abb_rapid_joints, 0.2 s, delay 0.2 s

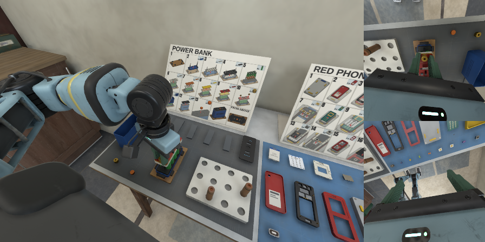R joints 137 70 -80 127 -69 107 -119, 371 -313 228, 0 0 -100, 0 -100 0, 110. L joints 113 52 -79 131 90 -97 -115, 387 206 95, 0 0 -100, 23 97 0, 21. Torso joints 361. Base. Head 28 43. Camera 203 39 466, 64 34 -68, 47 -88 0
T_ROB_R: MoveAbsJ [137.2,69.9,-79.6,127.3,-68.6,106.9,-118.7], vmax, fine, tool0;
T_ROB_R: g_MoveTo 110.0;
T_ROB_L: MoveAbsJ [112.8,52.4,-78.8,131.4,90.1,-97.2,-114.6], vmax, fine, tool0;
T_ROB_L: g_MoveTo 20.8;
Set_torso [361.4];
Set_base [0.0,0.0,0.0];
Set_head [28.1,43.1];

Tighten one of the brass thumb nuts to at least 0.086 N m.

T_ROB_R: MoveAbsJ [137.8,69.7,-79.2,127.1,-68.1,107.3,-118.6], vmax, fine, tool0;
T_ROB_L: MoveAbsJ [114.9,52.4,-80.3,131.5,90.9,-96.7,-64.7], vmax, fine, tool0;
Set_torso [357.6];
Set_base [0.0,-0.2,0.0];
